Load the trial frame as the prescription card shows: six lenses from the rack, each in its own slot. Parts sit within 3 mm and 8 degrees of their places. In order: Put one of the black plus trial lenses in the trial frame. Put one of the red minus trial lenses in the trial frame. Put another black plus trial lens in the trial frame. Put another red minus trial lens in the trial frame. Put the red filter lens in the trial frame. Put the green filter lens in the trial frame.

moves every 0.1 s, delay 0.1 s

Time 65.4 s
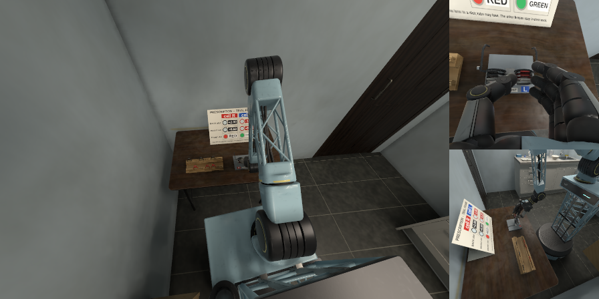C552 R542726404503575566600492505027t500474676i530523678m500524678r470523678e530560374

R501465501499500501500e495461472
R501457501497499502500e485451460
R501455501495498502500e491449455
R501460501495498502500e506454457
R502468502e513464465
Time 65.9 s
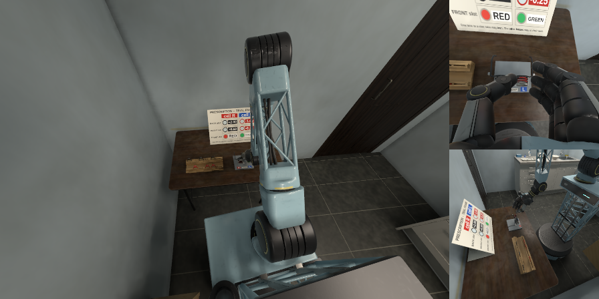C552 R543707404500578563600494507027t500474676i530523678m500524678r470523678e528537356

R501478501498499501500e511476475
R499487500
R500495500
hold
hold
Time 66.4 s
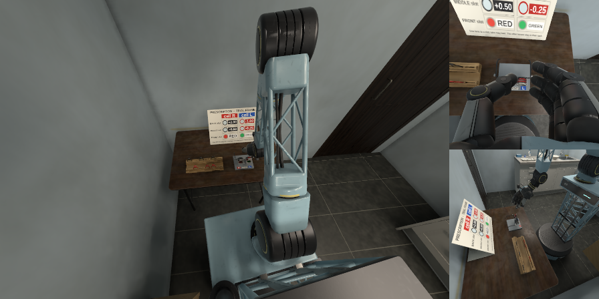C552 R542699404498579561600496508027t500474676i530523678m500524678r470523678e531530348

hold
hold
hold
hold
hold
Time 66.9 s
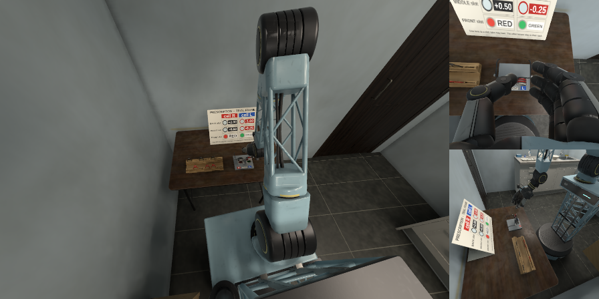C552 R543699404498579561600496508027t500474676i530523678m500524678r470523678e531530348

hold
hold
hold
hold
hold
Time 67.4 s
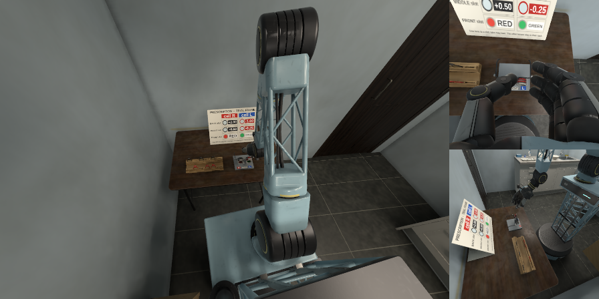C552 R543699404498579561600496508027t500474676i530523678m500524678r470523678e531530348

done
